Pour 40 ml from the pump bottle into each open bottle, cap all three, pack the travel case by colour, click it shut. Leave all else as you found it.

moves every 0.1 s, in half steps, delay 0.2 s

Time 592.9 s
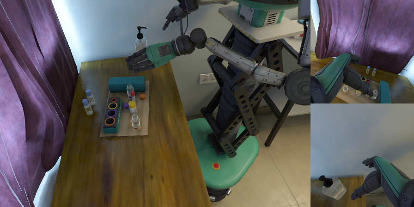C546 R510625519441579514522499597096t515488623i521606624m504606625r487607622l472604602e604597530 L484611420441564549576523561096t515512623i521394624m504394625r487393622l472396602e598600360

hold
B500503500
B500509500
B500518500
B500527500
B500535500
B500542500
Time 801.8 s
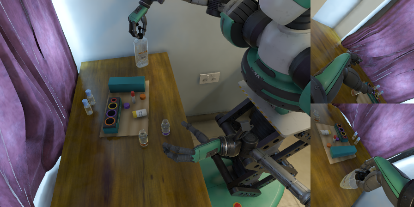C546 R475634509500600500419500441023t515526624i524564625m506563625r490543556l478542551e572605512 L511639351420497560560500580090t515506624i521401625m504401625r488400622l473403606e607628273

hold
hold
hold
hold
hold
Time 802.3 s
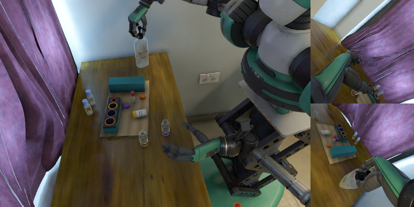C546 R475634509500600500419500441023t515526624i524564625m506563625r490543556l478542551e572605512 L511639351420497560560500580090t515506624i521401625m504401625r488400622l473403606e607628273

hold
Rt502528490i498485495m500488495
hold
hold
hold
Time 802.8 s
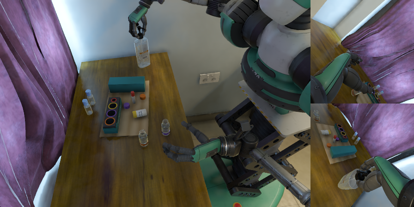C546 R475634509500600500419500441023t515526624i524563625m506564625r490543556l478542551e572605512 L511639351420497560560500580090t515506624i521401625m504401625r488400622l473403606e607628273

hold
hold
hold
hold
hold
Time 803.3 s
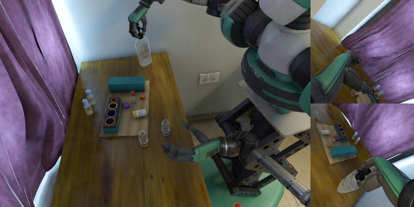C546 R475634509500600500419500441023t514526624i525564625m506564625r490543556l478542551e572605512 L511639351420497560560500580090t515506624i521401625m504401625r488400622l473403606e607628273

hold
hold
hold
Rt505528491m499486494
hold
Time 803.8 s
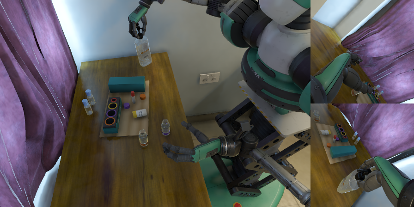C546 R475634509500600500419500441023t513527624i525564625m506564625r490543556l478542551e572605512 L511639351420497560560500580090t515506624i521401625m504401625r488400622l473403606e607628273

hold
hold
hold
hold
hold
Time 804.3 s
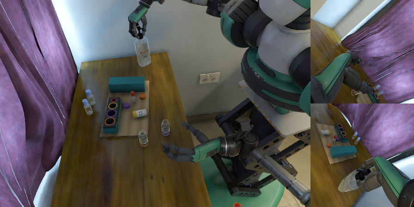C546 R475634509500600500419500441023t515526624i525564625m506564625r490543556l478542551e572605512 L511639351420497560560500580090t515506624i521401625m504401625r488400622l473403606e607628273

hold
hold
hold
hold
hold
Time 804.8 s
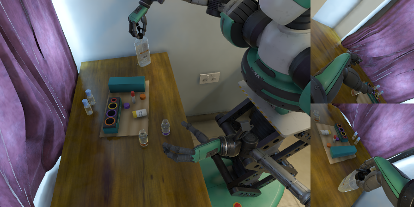C546 R475634509500600500419500441023t515526625i525564625m506564625r490543556l478542551e572605512 L511639351420497560560500580090t515506624i521401625m504401625r488400622l473403606e607628273

hold
hold
hold
hold
hold
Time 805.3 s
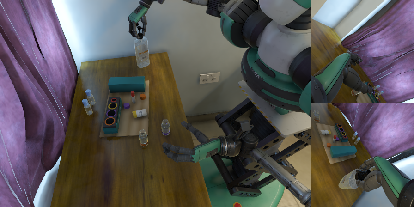C546 R475634509500600500419500441023t515526625i525564625m506564625r490543556l478542551e572605512 L511639351420497560560500580090t515506624i521401625m504401625r488400622l473403606e607628273

R500504500t503527490i497486495m500488495
R500510500t502524492i497487496m500490496
R500512500t502522493i497488496
R501512498t502521494m500491497
R502512499t502520494i498488496
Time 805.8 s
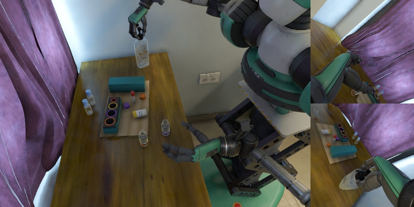C546 R475636509500600500419500441023t515526624i524564626m506564625r490543556l478542551e572605512 L511639351420497560560500580090t515506624i521401625m504401625r488400622l473403606e607628273

R502510501t501519494i498489496m500492497
R500508500
Rt501519495i498490497
hold
Rt501518495
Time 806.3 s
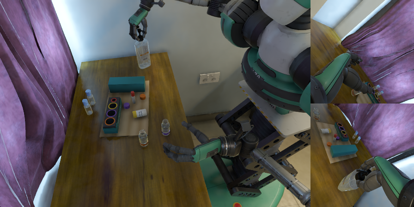C546 R475637508500600500419500441023t515526624i524564625m506564625r490543556l478542551e572606512 L511639351420497560560500580090t515506624i521401625m504401625r488400622l473403606e607628273

Ri499490497
hold
hold
hold
hold
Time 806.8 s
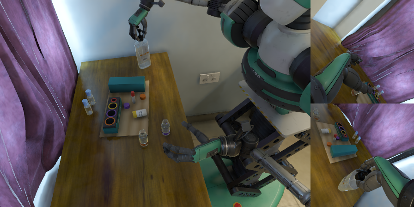C546 R475637508500600500419500441023t515526624i524564625m506564625r490543556l478542551e572606512 L511639351420497560560500580090t515506624i521401625m504401625r488400622l473403606e607628273

hold
hold
hold
hold
hold
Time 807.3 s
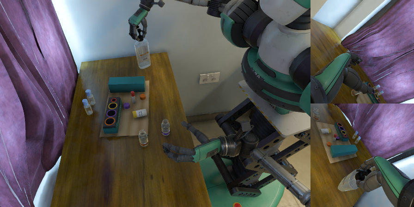C546 R475637508500600500419500441023t515526624i524564625m506564625r490543556l478542551e572606512 L511639351420497560560500580090t515506624i521401625m504401625r488400622l473403606e607628273

hold
hold
hold
hold
hold
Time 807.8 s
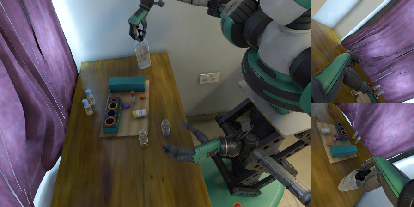C546 R475637508500600500419500441023t515526624i524564625m506564625r490543556l478542551e572606512 L511639351420497560560500580090t515506624i521401625m504401625r488400622l473403606e607628273

hold
hold
hold
hold
hold
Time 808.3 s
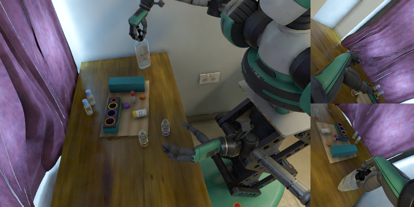C546 R475637508500600500419500441023t515526624i524564625m506564625r490543556l478542551e572606512 L511639351420497560560500580090t515506624i521401625m504401625r488400622l473403606e607628273

hold
hold
hold
hold
hold
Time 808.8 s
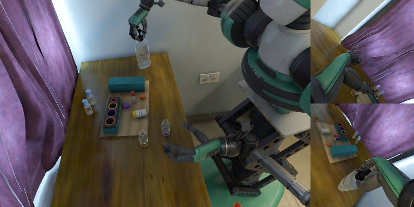C546 R475637508500600500419500441023t515526624i524564625m506564625r490543556l478542551e572606512 L511639351420497560560500580090t515506624i521401625m504401625r488400622l473403606e607628273

hold
hold
hold
hold
hold
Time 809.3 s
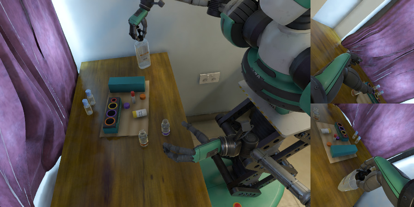C546 R475637508500600500419500441023t515526624i524564625m506564625r490543556l478542551e572606512 L511639351420497560560500580090t515506624i521401625m504401625r488400622l473403606e607628273

hold
hold
hold
hold
hold
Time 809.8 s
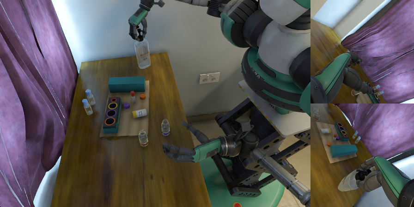C546 R475637508500600500419500441023t515526624i524564625m506564625r490543556l478542551e572606512 L511639351420497560560500580090t515506624i521401625m504401625r488400622l473403606e607628273

hold
hold
hold
hold
hold
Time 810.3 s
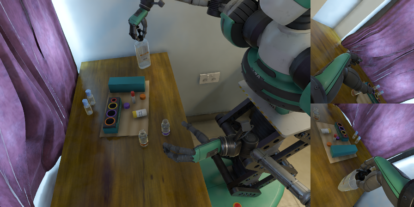C546 R475637508500600500419500441023t515526624i524564625m506564625r490543556l478542551e572606512 L511639351420497560560500580090t515506624i521401625m504401625r488400622l473403606e607628273

hold
hold
hold
hold
hold
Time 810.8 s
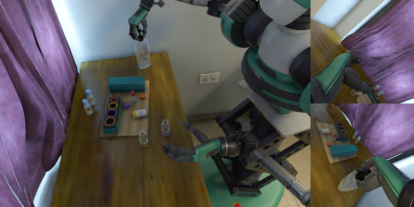C546 R475637508500600500419500441023t515526624i524564625m506564625r490543556l478542551e572606512 L511639351420497560560500580090t515506624i521401625m504401625r488400622l473403606e607628273

hold
hold
hold
hold
hold
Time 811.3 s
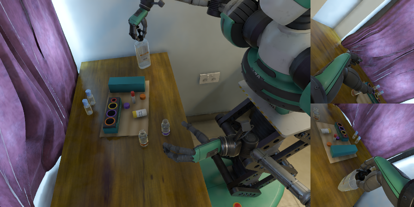C546 R475637508500600500419500441023t515526624i524564625m506564625r490543556l478542551e572606512 L511639351420497560560500580090t515506624i521401625m504401625r488400622l473403606e607628273

Rt500518495m501493498
hold
hold
hold
hold
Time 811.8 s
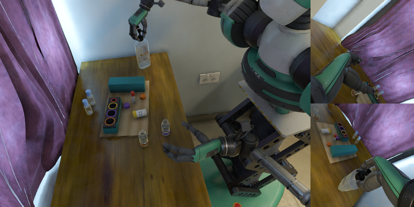C546 R475637508500600500419500441023t514526624i525564625m507564625r490543556l478542551e572606512 L511639351420497560560500580090t515506624i521401625m504401625r488400622l473403606e607628273

hold
hold
R503506505
R506506510
R505506512
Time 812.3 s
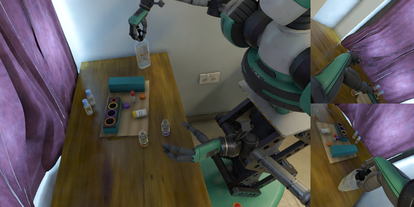C546 R475637508500600500419500441024t514526624i525564625m507564625r490543556l478542551e572606512 L511639351420497560560500580090t515506624i521401625m504401625r488400622l473403606e607628273

R504504509
R502504507
hold
hold
hold
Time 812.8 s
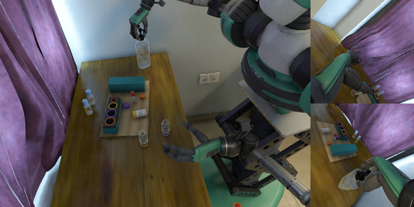C546 R475638511499600500419499441023t514526624i525564625m507564626r490543556l478542551e573606512 L511639351420497560560500580090t515506624i521401625m504401625r488400622l473403606e607628273

hold
Rt502518495
hold
hold
hold
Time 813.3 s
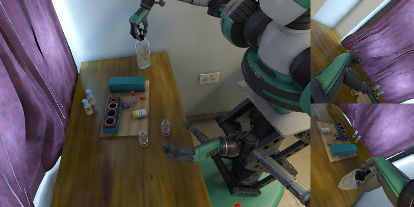C546 R476637511499600500419499441024t514526624i525564625m507564626r490543556l478542551e573606512 L511639351420497560560500580090t515506624i521401625m504401625r488400622l473403606e607628273

hold
hold
hold
hold
hold
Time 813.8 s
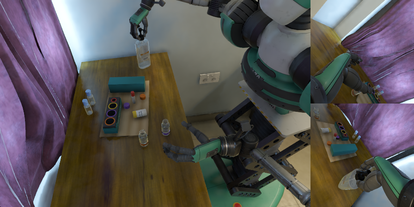C546 R476637511499600500419499441024t514526624i525564625m507564626r490543556l478542551e573606512 L511639351420497560560500580090t515506624i521401625m504401625r488400622l473403606e607628273

Rt503518495m499492497
hold
hold
hold
hold
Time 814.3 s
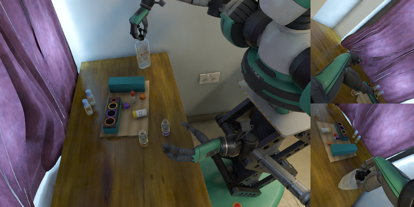C546 R476638511499600500419499441023t515526624i525564625m506564625r490543556l478542551e573606512 L511639351420497560560500580090t515506624i521401625m504401625r488400622l473403606e607628273

hold
hold
hold
hold
hold
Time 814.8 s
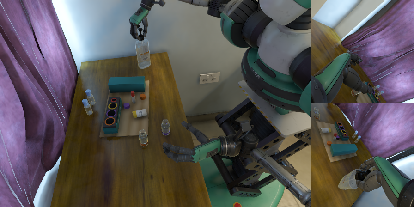C546 R476638511499600500419499441023t515526624i525564625m506564625r490543556l478542551e573606512 L511639351420497560560500580090t515506624i521401625m504401625r488400622l473403606e607628273

hold
hold
hold
hold
hold
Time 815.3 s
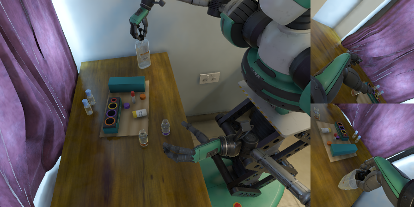C546 R476638511499600500419499441023t515526624i525564625m506564625r490543556l478542551e573606512 L511639351420497560560500580090t515506624i521401625m504401625r488400622l473403606e607628273

hold
hold
hold
hold
hold
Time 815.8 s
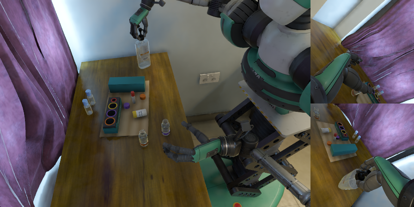C546 R476638511499600500419499441023t515526624i525564625m506564625r490543556l478542551e573606512 L511639351420497560560500580090t515506624i521401625m504401625r488400622l473403606e607628273

hold
hold
hold
hold
hold
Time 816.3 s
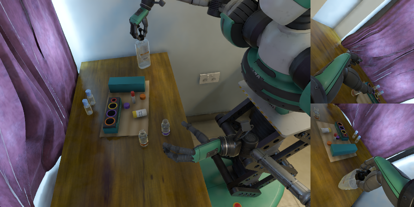C546 R476638511499600500419499441023t515526624i525564625m506564625r490543556l478542551e573606512 L511639351420497560560500580090t515506624i521401625m504401625r488400622l473403606e607628273

hold
hold
hold
hold
hold
